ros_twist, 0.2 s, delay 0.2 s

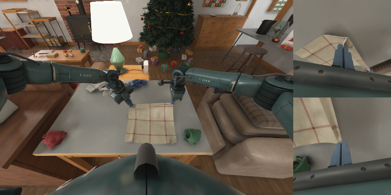R 545 -155 849, 6 0 -100, 100 0 6, 2. L 525 94 847, 0 -35 -94, 69 -67 25, 2. Base. Head 0 45. Camera 111 0 1320, 71 0 -71, 0 -100 0

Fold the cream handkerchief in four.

right_twist: {linear: {x: 0.045, y: -0.001, z: -0.029}, angular: {x: -0.01, y: -0.05, z: 0.01}}
right_gripper: {position: 0.002}
left_twist: {linear: {x: 0.047, y: 0.000, z: -0.029}, angular: {x: 0.00, y: 0.00, z: 0.00}}
left_gripper: {position: 0.003}
cmd_vel: {linear: {x: 0.000, y: 0.000}, angular: {z: 0.00}}
head: {pan: 0.00, tilt: 0.00}
